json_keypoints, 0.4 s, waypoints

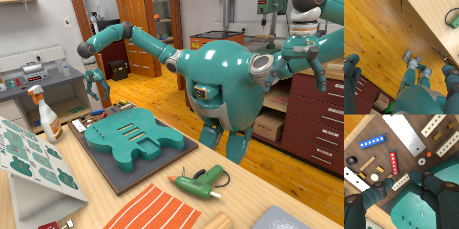R 442 -437 1004, -2 1 -100, -63 78 2, 23, tips 0 -21 145, 12 19 146, -12 19 146. L 287 380 1135, 0 1 -100, 50 -87 -1, 126, tips 0 75 145, 12 -74 147, -12 -74 147. Base. Camera 948 487 1397, -65 -59 -48, -62 78 -11
{"right": {"points": [444.5, -437.9, 1123.5, 455.7, -453.4, 1003.1, 428.6, -420.1, 1003.9], "thumb": [0.0, -21.0, 145.1], "index": [11.5, 19.0, 146.3], "middle": [-11.5, 19.0, 146.3]}, "left": {"points": [286.5, 379.2, 1255.0, 322.9, 316.6, 1134.6, 250.2, 443.3, 1135.4], "thumb": [0.0, 75.1, 145.4], "index": [11.5, -74.0, 146.6], "middle": [-11.5, -74.0, 146.6]}, "base": [0.0, 0.0, 0.000]}

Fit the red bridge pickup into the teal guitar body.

{"right": {"points": [456.2, -449.1, 1054.2, 469.6, -463.9, 933.9, 439.3, -432.0, 934.6], "thumb": [0.0, -21.5, 145.0], "index": [11.5, 19.6, 146.4], "middle": [-11.5, 19.6, 146.4]}, "base": [-0.2, -0.1, 0.000]}
